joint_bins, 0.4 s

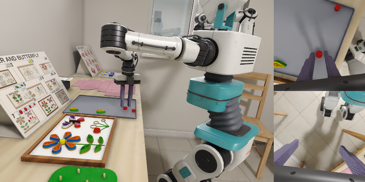R joints -16 138 45 124 -42 80 -125, 312 -203 273, 0 0 -100, 0 100 0, 128. L joints 103 70 -117 123 -94 75 37, 363 304 31, 0 0 -100, -27 -96 0, 29. Torso joints 321. Base. Camera -318 856 370, 71 -65 -28, -65 -75 9

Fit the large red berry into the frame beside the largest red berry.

128 128 128 128 128 128 128 255 125 128 127 128 125 125 129 37 128 128 128 128
